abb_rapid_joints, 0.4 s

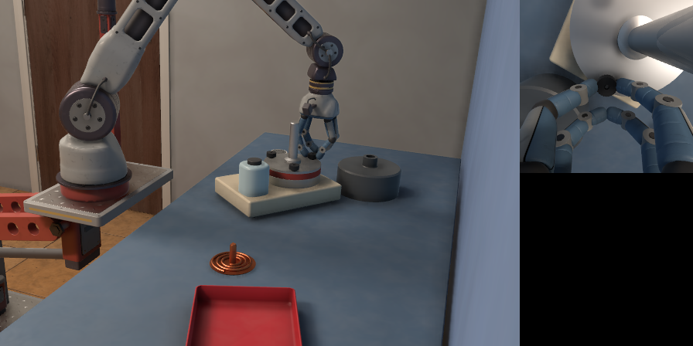R joints -28 27 103 0 50 -146, 787 255 106, -1 0 -100, -99 11 1, 18, tips 19 -16 147, 18 18 147, -18 6 143, -18 -6 143. Torso joints 311. Camera 1111 -1124 551, -30 89 -34, 94 34 4
MoveAbsJ [-28.0,27.3,103.2,0.3,50.1,-145.6], vmax, fine, tool0;
g_MoveTo 17.8;
Set_thumb [18.6,-16.0,146.6];
Set_index [18.4,17.8,146.7];
Set_middle [-18.4,5.9,142.9];
Set_ring [-18.4,-6.0,142.6];
Set_torso [311.1];

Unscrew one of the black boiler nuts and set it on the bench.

MoveAbsJ [-28.3,27.0,103.6,0.1,49.8,-152.1], vmax, fine, tool0;
g_MoveTo 3.2;
Set_thumb [18.4,-3.7,141.6];
Set_index [18.4,-1.2,139.1];
Set_middle [-18.4,-1.5,139.2];
Set_ring [-18.4,0.6,139.1];
